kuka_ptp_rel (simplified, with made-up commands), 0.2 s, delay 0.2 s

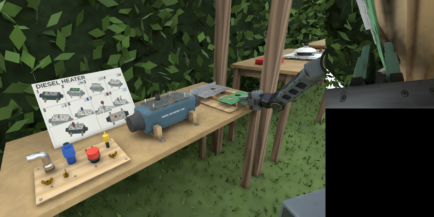R joints 10 36 103 -48 -44 120, 686 -13 35, 90 36 -23, -21 -8 -97, 18. Torso joints 281. Base. Camera -135 616 429, 90 -19 -40, -24 -97 -8

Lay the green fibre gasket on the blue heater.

PTP_REL {A1 -0.20, A2 0.69, A3 -1.05, A4 -0.04, A5 0.35, A6 0.26}
